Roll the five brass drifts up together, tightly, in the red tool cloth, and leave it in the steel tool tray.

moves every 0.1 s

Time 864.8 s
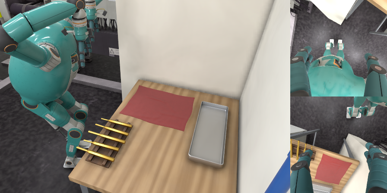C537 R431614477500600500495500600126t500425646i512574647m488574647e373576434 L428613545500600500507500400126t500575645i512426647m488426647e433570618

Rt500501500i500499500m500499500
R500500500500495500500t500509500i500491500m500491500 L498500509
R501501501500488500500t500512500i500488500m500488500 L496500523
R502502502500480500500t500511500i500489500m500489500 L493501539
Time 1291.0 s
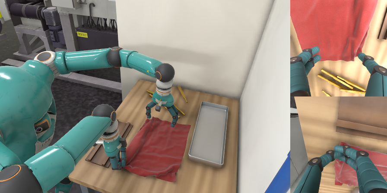C537 R476670369516599494514504599000t500502637i512498640m488502640e436601305 L518661422500600500407500538094t500558645i512445647m488447646e467614476

R500499501t500449513i500492501m500490501 L492483512t500494500i500512500m500513500
R500497501t500493501i500502502m500502502 L491484513t500493500i500512500m500512500
R500493500t500516496i500519501m500519501 L492485512t500492500i500510500m500505500
R499488500m500524503 L493487510t500491500i500505500m500504500
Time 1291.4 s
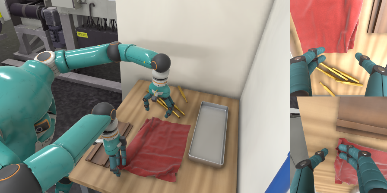C537 R476667369516599494514504599028t500469647i512513646m488514646e436600305 L514653428500600500407500538072t500549646i512460647m488460646e466611482

R499484500i500517501 L496493506t500491500i500503500
R500482500m500507500 Lt500496500i500501500m500501500
R502482502 Lt500493500i500510499m500509499
R504483503 Lt500497500i500501500m500501500
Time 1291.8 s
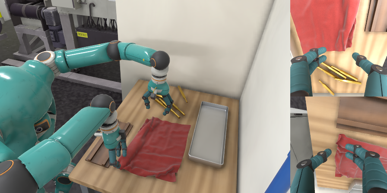C537 R476661369516599494514504599034t500474645i512524646m488525647e435597306 L514652429500600500407500538063t500543646i512462647m488462646e466610484

R506484504e501491506 L500500500t500492500i500505500m500505500
R506487504e501491506 Lt500499500i500496500m500497501
R503492502
R501498501 Li500497500
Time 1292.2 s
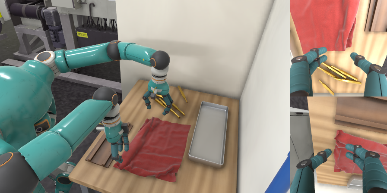C537 R479655371516599493514504599034t500474645i512525646m488525646e435594308 L513652429500600500407500538058t500539646i512463646m488463647e466610484

hold
hold
L498509499
L496519498
L495523499
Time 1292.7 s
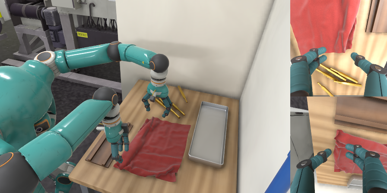C537 R479655371516599493514504599034t500474645i512525646m488525646e435594308 L513656429500600500407500538060t500539646i512462647m488462647e466612485

L495522499
L496520498
L497518499
L499515500
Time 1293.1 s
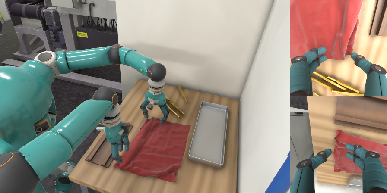C537 R479655371516599493514504599034t500474645i512525646m488525646e435594308 L511665428500600500407500538060t500539646i512462647m488462647e466617487

L500512500
L500510500
L500509500
hold
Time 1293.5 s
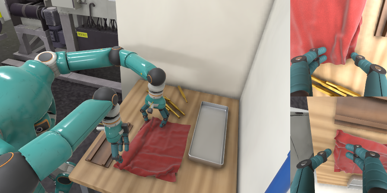C537 R479655371516599493514504599034t500474645i512525646m488525646e435594308 L511669429500600500407500538060t500539646i512462647m488462647e466619487

L500502500
hold
hold
L501498499
L502497499
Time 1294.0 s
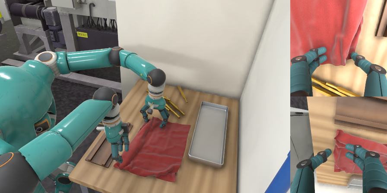C537 R479655371516599493514504599034t500474645i512525646m488525646e435594308 L511670428500600500407500538060t500539646i512462647m488462647e466619487

L503498498
L504501498
L503502499
L501503500
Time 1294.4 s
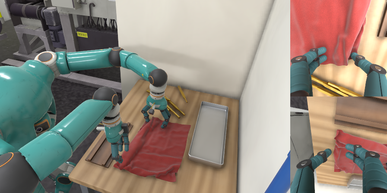C537 R479655371516599493514504599034t500474645i512525646m488525646e435594308 L512670428500600500407500538060t500539646i512462647m488462647e467619486

L500503500
L500503500
hold
Lm500499500
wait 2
Lt500509500i500492500m500490500
L498503501t500520499i500483500m500479499
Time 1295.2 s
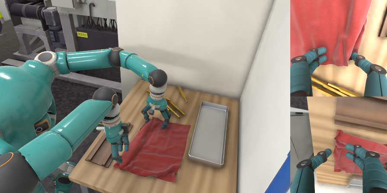C537 R479655371516599493514504599034t500474645i512525646m488525646e435594308 L512670428500600500407500538061t500540645i512461647m488461647e467619486

L497503502t500528498i500475500m500469498
L497503502t500526497i500476499m500470497
L497503502t500521496i500480498m500478496
L497503502t500506499i500487497m500499500
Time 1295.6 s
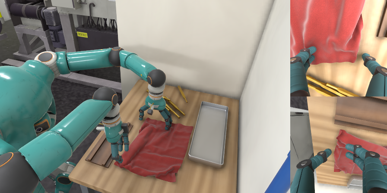C537 R479655371516599493514504599034t500474645i512525646m488525646e435594308 L511671428500600500407500538121t500570643i512435646m488429644e466620488

L497502501t500495502i500493498m500509502
L497501501t500490503i500498500
L497502501i500501500m500508502
L497503502i500507502m500508502
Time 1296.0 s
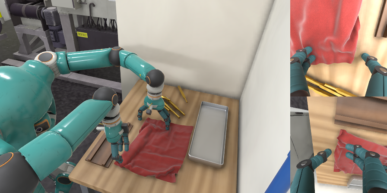C537 R479655371516599493514504599034t500474645i512525646m488525646e435594308 L510671429500600500407500538117t500566645i512429645m488434645e466620489

L497503502t500496501i500509502
L497503502m500508502
L496504502t500497501i500505501
L496504502i500504500m500507501
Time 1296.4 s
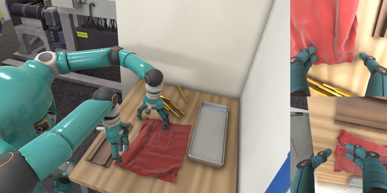C537 R479655371516599493514504599034t500474645i512525646m488525646e435594308 L509671429500600500407500538107t500561646i512437646m488438646e466620490

L496504502i500503500m500506501
L496504502t500502500
L496503502
Lt500503499
